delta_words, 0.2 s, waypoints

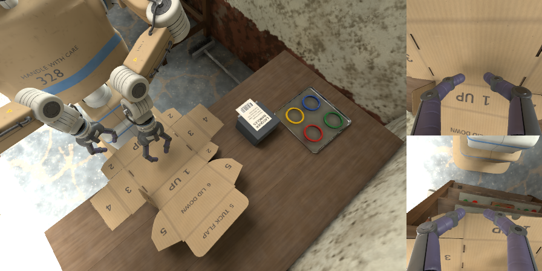R -382 727 249, 8 100 1, 66 -6 75, 30, tips 0 -23 146, 0 23 147. L -179 717 207, 10 93 -36, 70 19 69, 30, tips 0 24 146, 0 -23 146. Base. Camera 1585, -3 93 36, 100 3 0

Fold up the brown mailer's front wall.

R right 4 down 2 near 2 tipaway 0 close 1i500500499 L right 4 down 3 near 2 tipaway 0 close 1t500500500i500501500 B498498502
